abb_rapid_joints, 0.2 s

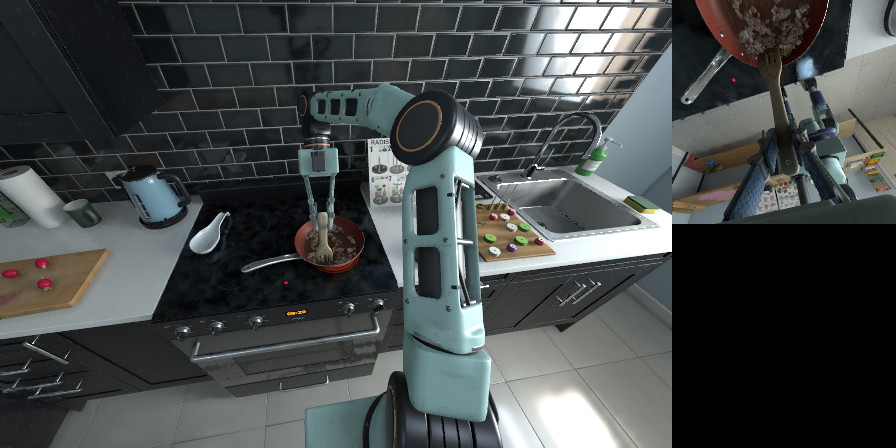R joints 17 44 45 70 -16 105 29, 468 91 261, -51 2 -86, -4 -100 0, 23. Torso joints 442. Base. Camera 3 123 670, 74 -11 -67, -14 -99 0
MoveAbsJ [16.8,43.8,45.5,70.0,-15.6,105.2,29.1], vmax, fine, tool0;
g_MoveTo 22.6;
Set_torso [442.3];
Set_base [0.0,0.0,0.0];

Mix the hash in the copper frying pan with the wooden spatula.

MoveAbsJ [18.6,42.7,45.6,71.9,-8.6,99.2,42.2], vmax, fine, tool0;
g_MoveTo 0.0;
Set_base [0.0,-0.1,0.0];
